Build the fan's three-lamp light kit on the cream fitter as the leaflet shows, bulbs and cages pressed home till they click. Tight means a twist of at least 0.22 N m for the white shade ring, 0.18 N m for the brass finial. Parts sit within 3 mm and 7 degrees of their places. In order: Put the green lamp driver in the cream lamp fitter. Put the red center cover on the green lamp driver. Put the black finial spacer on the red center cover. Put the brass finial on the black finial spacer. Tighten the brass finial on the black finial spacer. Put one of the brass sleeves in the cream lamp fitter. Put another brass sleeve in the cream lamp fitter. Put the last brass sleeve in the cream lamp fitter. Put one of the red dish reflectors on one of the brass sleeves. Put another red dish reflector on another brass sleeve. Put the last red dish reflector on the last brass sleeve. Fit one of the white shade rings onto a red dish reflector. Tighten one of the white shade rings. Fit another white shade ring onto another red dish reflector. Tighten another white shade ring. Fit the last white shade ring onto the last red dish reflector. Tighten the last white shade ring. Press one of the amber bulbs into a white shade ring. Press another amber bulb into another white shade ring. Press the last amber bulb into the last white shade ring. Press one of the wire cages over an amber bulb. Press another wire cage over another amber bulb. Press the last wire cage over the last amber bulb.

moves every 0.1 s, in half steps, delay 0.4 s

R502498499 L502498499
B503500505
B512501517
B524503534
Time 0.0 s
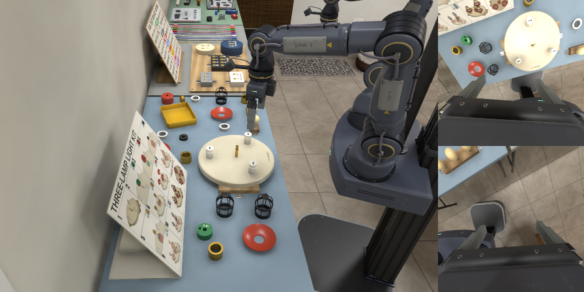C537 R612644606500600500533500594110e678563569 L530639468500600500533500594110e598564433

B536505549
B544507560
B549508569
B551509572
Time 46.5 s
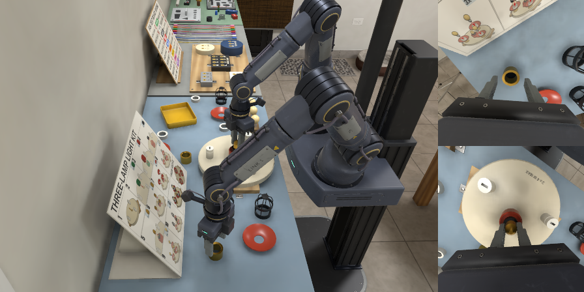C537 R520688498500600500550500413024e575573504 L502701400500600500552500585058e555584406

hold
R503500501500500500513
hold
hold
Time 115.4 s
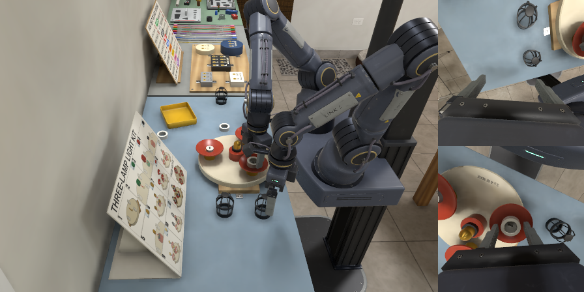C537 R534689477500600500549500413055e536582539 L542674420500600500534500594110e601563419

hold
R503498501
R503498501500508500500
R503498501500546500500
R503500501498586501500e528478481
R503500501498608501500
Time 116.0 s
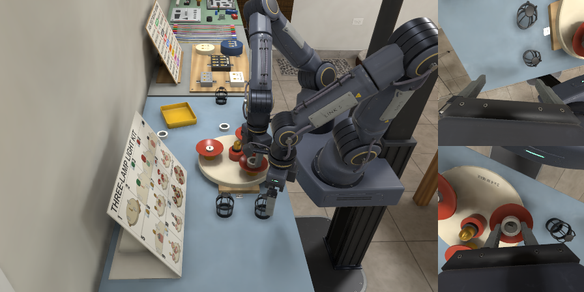C537 R534689477500600500549500413042e536582539 L542674420500600500534500594110e601563419

R503500501500612500500
R503500501500612500500
R503500501498614501500
R503500501498612501500
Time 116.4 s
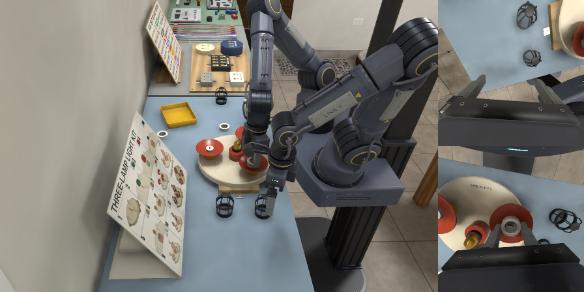C537 R534689477500600500519500402042e539580537 L542674420500600500534500594110e601563419

R503500501500612500500
R503500501498610501500
R503500501498610501500
R503500501500612500500
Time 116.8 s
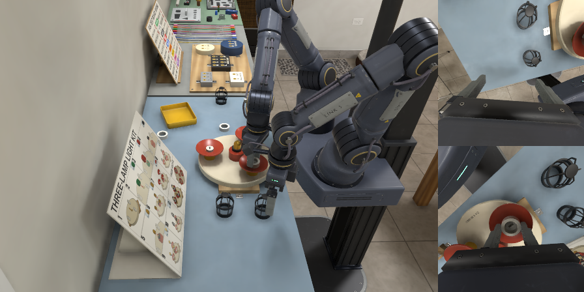C537 R534689477500600500441500419042e546576532 L542674420500600500534500594110e601563419

R503500501500614500500e541488465
R503500501500614500500
R503500501501610502500
R503500501500614500500
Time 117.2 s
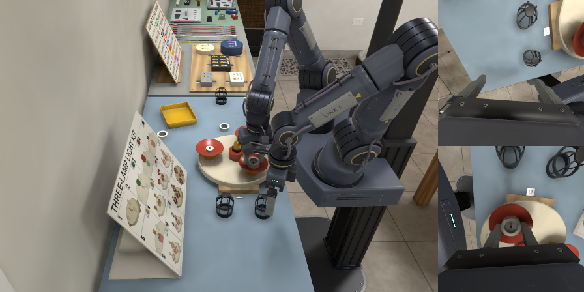C537 R534689477500600500401500486042e552573527 L542674420500600500534500594110e601563419

R503500501500614500500
R503500501501612502500
R503500501501612502500
R503500501500612500500
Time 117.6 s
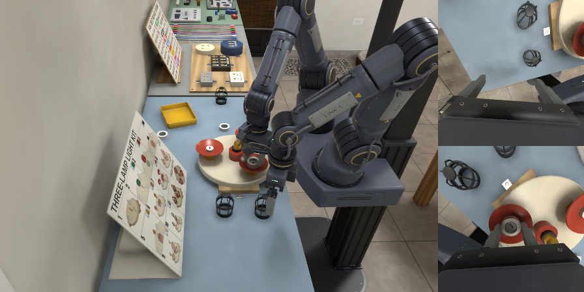C537 R534690477500600500422500562042e560571520 L542674420500600500534500594110e601563419

R503500501500612500500
R503500501500612500500
R503500501500612500500
R503500501500610500500
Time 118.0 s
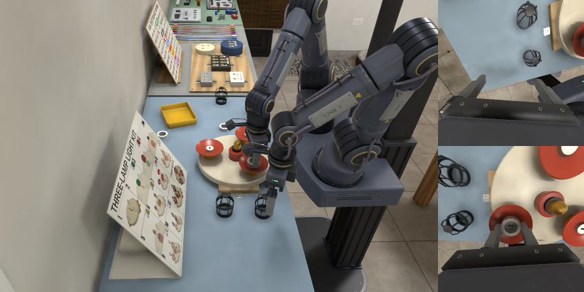C537 R534690477500600500483500598042e568570514 L542674420500600500534500594110e601563419

R503500501500612500500
R503500501500612500500
R503500501500614500500
R503500501500614500500
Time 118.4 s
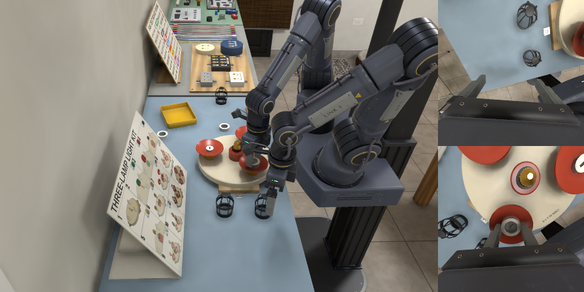C537 R534690477500600500568500574042e576572507 L542674420500600500534500594110e601563419

R504500502500614500500
R504500502500612500500
R504500502500610500500
R504500502500612500500e542540455
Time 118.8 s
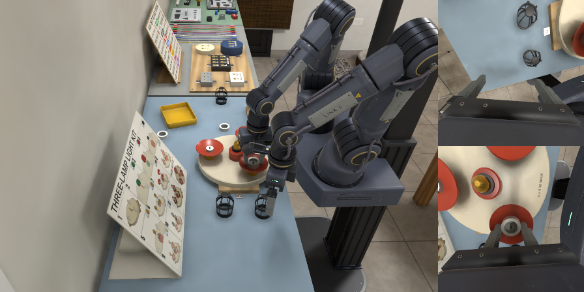C537 R533690477500600500600500502042e584575499 L542674420500600500534500594110e601563419

R504500502500608500500e556558443
R504500502500568500500e542550455
R503500501500526500500
hold
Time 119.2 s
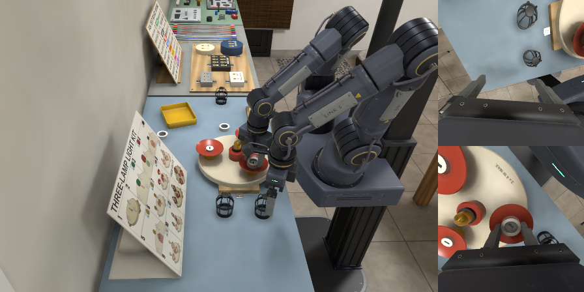C537 R533690477500600500570500429042e591580492 L542674420500600500534500594110e601563419

hold
R503500501499498498513
hold
hold
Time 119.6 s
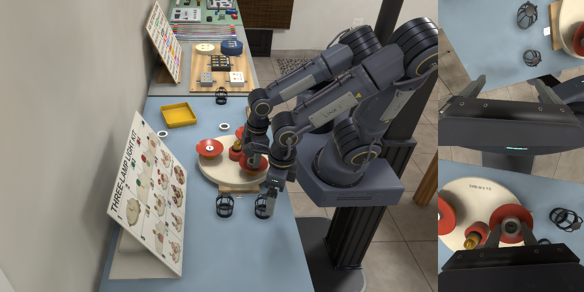C537 R533690477499600500526500404042e599588483 L542674420500600500534500594110e601563419

R504500502
R502498503500492500500
R502498503500454500500
R501500502500414500500
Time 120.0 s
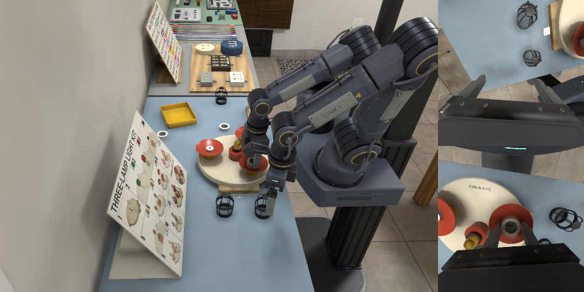C537 R534690477500600500526500403052e599588483 L542674420500600500534500594110e601563419

R501500504500394500500
R499498503500388500500e471470532
R501498502500390500500
R501498502500390500500
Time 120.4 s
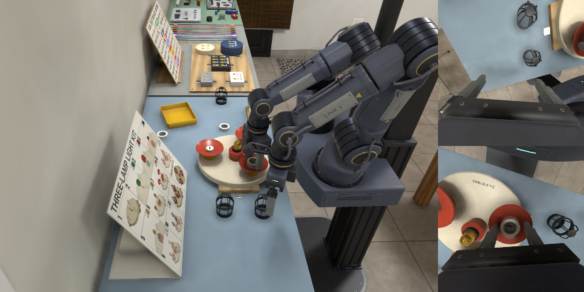C537 R534690477500600500546500411055e598587485 L542674420500600500534500594110e601563419

R501498502500388500500
R502498503500388500500
R503498501499390498500
R503498501499388498500
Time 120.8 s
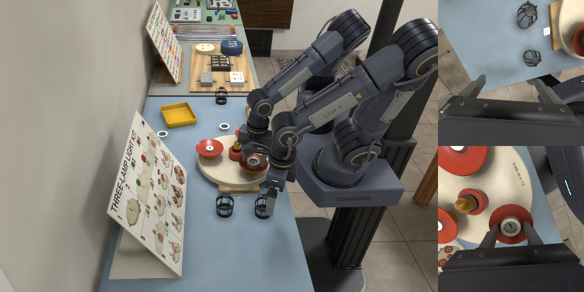C537 R534690477500600501592500462055e592581491 L542674420500600500534500594110e601563419

R501500502500388500500
R502500503500388500500e465486531
R502498503500388500500
R501498502500388500500
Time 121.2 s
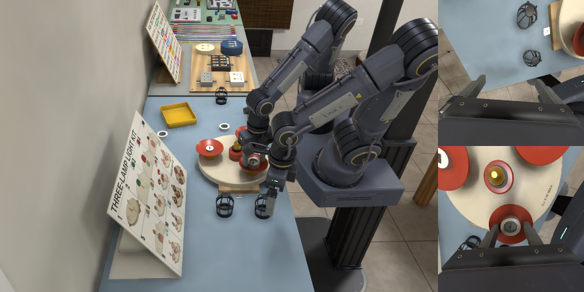C537 R534690477500600500587499549055e584575499 L542674420500600500534500594110e601563419

R501498502500390500500
R501498502500388500500
R501498502499388498500
R502500503499388498500
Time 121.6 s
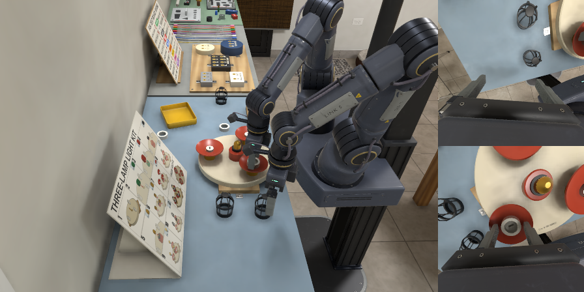C537 R534690477500600501524499597055e576572506 L542674420500600500534500594110e601563419

R502498503500390500500
R502498503500388500500
R501498502500390500500e469504526
R501500502500390500500
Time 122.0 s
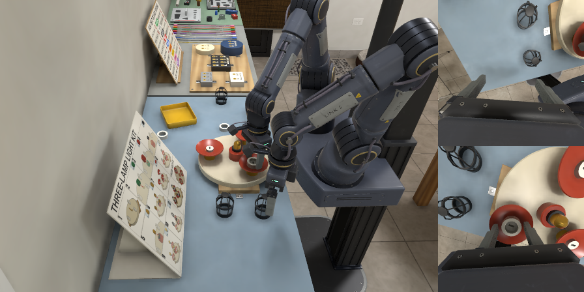C537 R534690477500600500447500585055e567571513 L542674420500600500534500594110e601563419

R503500501500390500500
R501498502500388500500
R501498502500390500500
R502500503500390500500
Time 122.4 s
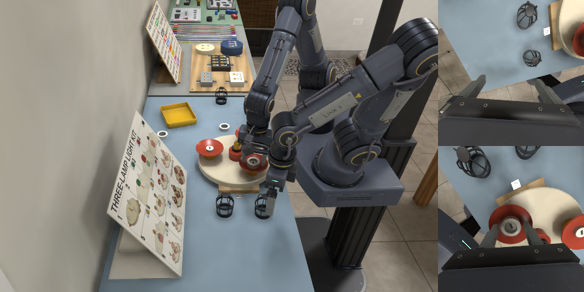C537 R534690477500600500402500520055e560571520 L542674420500600500534500594110e601563419

R504500502500390500500
R501498502500390500500
R501498502499388498500
R501500502499390498500e470516523
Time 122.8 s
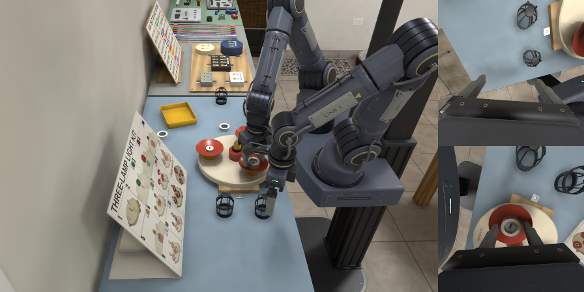C537 R534690477500600501418500443055e553573526 L542674420500600500534500594110e601563419

R501500502500388500500
R503498501498396501500
R501498502498434501500
R502500503500476500500
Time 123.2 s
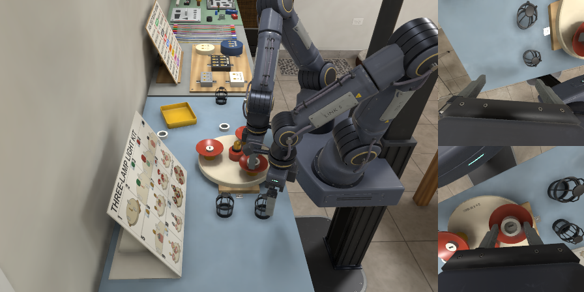C537 R534690477500600500484500401055e545576532 L542674420500600500534500594110e601563419

hold
hold
R501498502500500500475
hold
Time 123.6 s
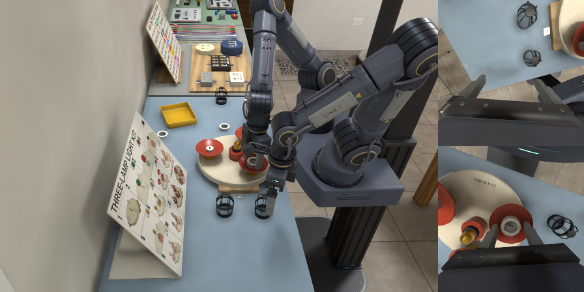C537 R534690477500600500541500409055e540579536 L542674420500600500534500594110e601563419

hold
hold
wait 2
R503498501498508501500
R503500501498546501500
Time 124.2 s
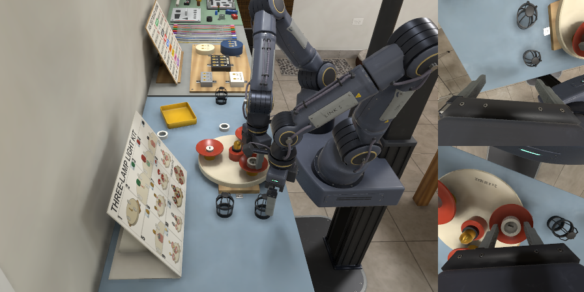C537 R534690477500600500543500410055e540580536 L542674420500600500534500594110e601563419

R503500501500586500500
R503500501500608500500
R503500501500614500500
R501500502500612500500
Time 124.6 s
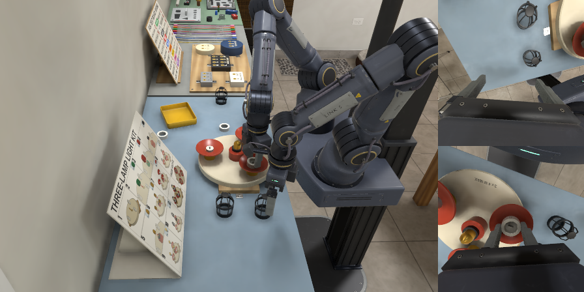C537 R534690477500600500541500409041e540579536 L542674420500600500534500594110e601563419

R501500502500612500500
R501500502500612500500
R501500502500612500500e539484469
R503500501500612500500
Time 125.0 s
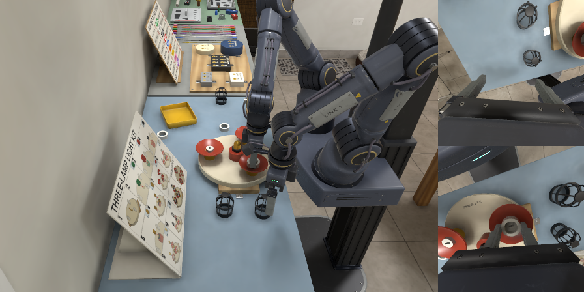C537 R534690477500600500473500404041e546576531 L542674420500600500534500594110e601563419

R503500501501614502500
R503500501501612502500
R503500501500612500500
R503500501500612500500
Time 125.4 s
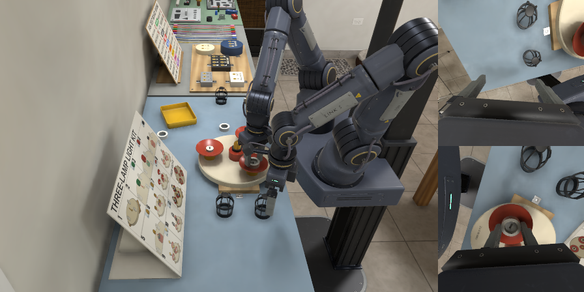C537 R534690477500600500411500454041e553573526 L542674420500600500534500594110e601563419

R503500501501610502500
R503500501501612502500
R503500501501614502500
R503500501501612502500
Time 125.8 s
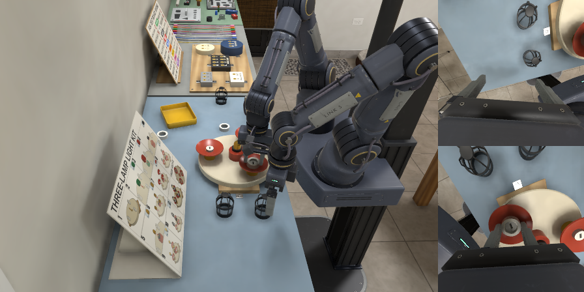C537 R534690477500600500406500534041e560571519 L542674420500600500534500594110e601563419

R503500501501610502500
R503500501500612500500e545508460
R503500501500610500500
R503500501502610499500
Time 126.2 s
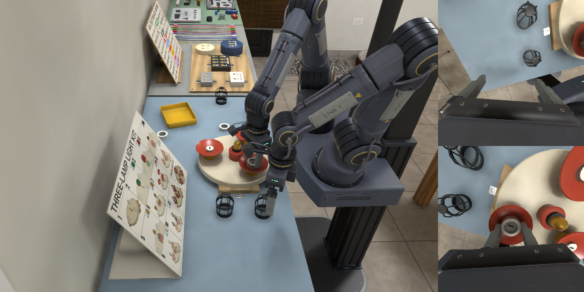C537 R533690477500600500461500592041e567571513 L542674420500600500534500594110e601563419

R503500501502614499500
R503500501500614500500
R503500501500612500500
R503500501502610499500
